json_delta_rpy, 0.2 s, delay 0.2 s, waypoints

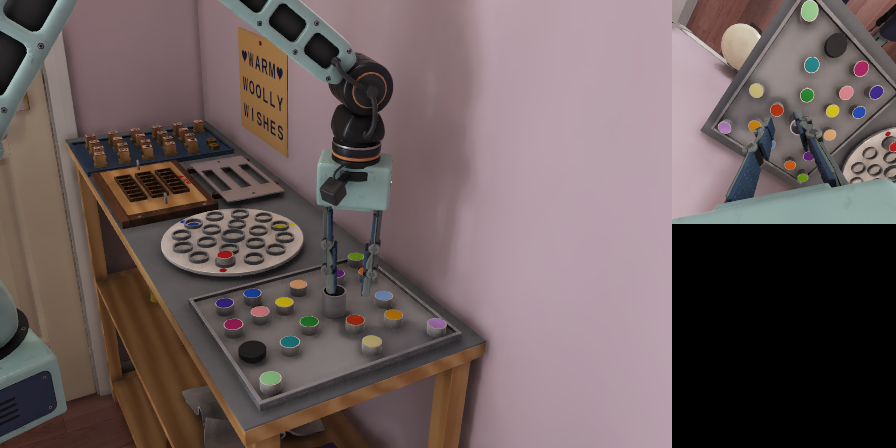R 490 -171 87, -1 1 -100, -63 77 1, 36. Camera -102 -724 568, 64 63 -44, 71 -70 3

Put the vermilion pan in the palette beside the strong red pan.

{"arm": {"position": {"x": 1.2, "y": -15.4, "z": -34.1}, "rotation": {"roll": -0.3, "pitch": -0.3, "yaw": 2.4}}}
